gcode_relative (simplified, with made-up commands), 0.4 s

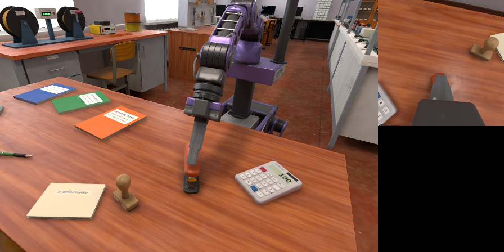R 828 188 83, 54 12 -83, 22 -98 0, 0. Camera 1173 395 399, -73 -47 -49, -56 83 4

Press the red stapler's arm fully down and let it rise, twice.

G91 G1 X-1.2 Y0.1 Z-32.5
